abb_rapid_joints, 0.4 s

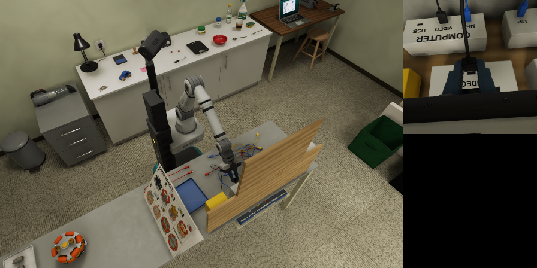R joints 93 19 106 4 19 -5, 37 -621 213, -1 -59 -81, 100 -1 0, 20. Torso joints 420. Base. Camera -477 -1093 1481, 33 53 -78, 85 -53 -1
MoveAbsJ [92.6,19.0,106.1,3.6,18.9,-4.9], vmax, fine, tool0;
g_MoveTo 19.7;
Set_torso [419.7];
Set_base [0.0,0.0,0.0];

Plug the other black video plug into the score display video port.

MoveAbsJ [92.5,20.9,104.7,3.7,17.4,-4.4], vmax, fine, tool0;
g_MoveTo 0.0;
